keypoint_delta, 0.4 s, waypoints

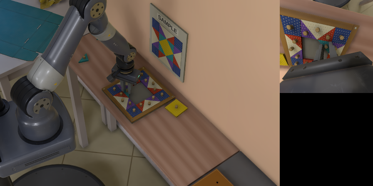R -70 1468 1293, 0 100 1, -90 0 43, 19. Base. Camera 1496, -1 76 65, 100 1 0

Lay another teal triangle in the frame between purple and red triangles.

R497475512499501499500501501
